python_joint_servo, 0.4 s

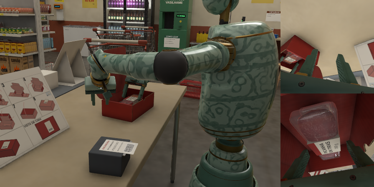R joints 76 29 -78 94 103 -68 -8, 510 1 79, 5 59 -81, -100 8 0, 82. L joints 106 79 -102 105 128 -68 -18, 496 346 161, 27 -45 -85, 84 54 -2, 42. Torso joints 285. Base. Camera -4 1207 502, 34 -89 -29, -93 -37 2
right.servo_j([1.318, 0.500, -1.368, 1.642, 1.796, -1.188, -0.143])
right.gripper.move(0.082)
left.servo_j([1.847, 1.372, -1.779, 1.838, 2.228, -1.184, -0.319])
left.gripper.move(0.042)
torso.move(0.285)
base.move(0.000, 0.000, 0.000)

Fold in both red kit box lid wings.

right.servo_j([1.427, 0.657, -1.359, 1.833, 1.911, -1.306, -0.029])
left.servo_j([1.792, 0.893, -1.697, 1.245, 2.680, -1.485, -0.804])
left.gripper.move(0.040)
torso.move(0.284)
